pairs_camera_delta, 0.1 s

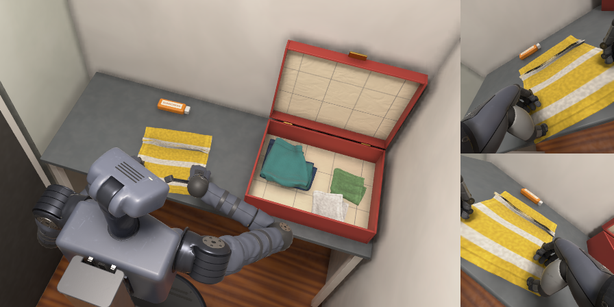R -145 114 1660, -19 49 85, 13 -85 52, 38, tips 15 20 124, 21 73 125, 4 73 125, -13 74 122, -28 76 109. L -350 85 1664, 6 53 85, -13 84 -52, 37, tips 15 -21 125, 21 -73 125, 4 -73 125, -13 -74 122, -28 -75 109. Base. Camera 1484, 7 -55 -83

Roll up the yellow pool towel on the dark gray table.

R: position x=+0 y=+1 z=+1 rotation rx=-0.3 ry=+0.4 rz=-0.3 grip=+1 thumb thumb_x=+0 thumb_y=+0 thumb_z=+0 index index_x=+0 index_y=+0 index_z=+0 middle middle_x=+0 middle_y=+0 middle_z=+0 ring ring_x=+0 ring_y=+0 ring_z=+0 little little_x=+0 little_y=-1 little_z=+0 | L: position x=+0 y=+1 z=+1 grip=+1 thumb thumb_x=+0 thumb_y=-1 thumb_z=+0 index index_x=+0 index_y=+0 index_z=+0 middle middle_x=+0 middle_y=+0 middle_z=+0 ring ring_x=+0 ring_y=+0 ring_z=+0 little little_x=+1 little_y=+0 little_z=+0 | base forward=+0 left=+0 turn_left=+0.0
